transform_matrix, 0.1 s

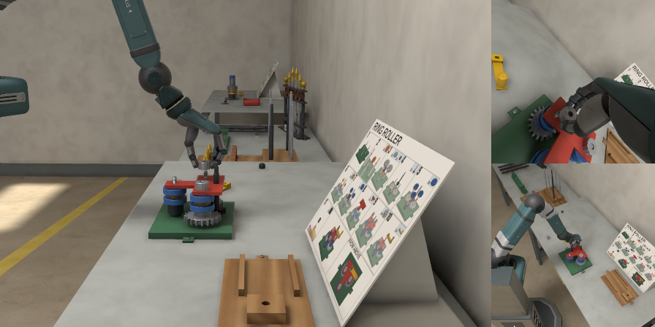R 380 -407 139, 0 0 -100, 59 -80 0, 24, tips 15 24 124, 24 63 125, 7 63 125. Base. Camera -662 -1118 437, 84 48 -23, 50 -87 1
matrix: 0.804 0.594 -0.001 0.380 0.594 -0.804 0.001 -0.407 0.000 -0.001 -1.000 0.139; gripper: 0.024; thumb: 0.015 0.024 0.124; index: 0.024 0.063 0.125; middle: 0.007 0.063 0.125
base: 0.000 0.000 0.000

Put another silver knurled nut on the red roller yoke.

matrix: 0.804 0.594 0.000 0.380 0.594 -0.804 0.001 -0.407 0.001 0.000 -1.000 0.140; gripper: 0.009; thumb: 0.016 0.039 0.121; index: 0.023 0.056 0.123; middle: 0.006 0.057 0.123
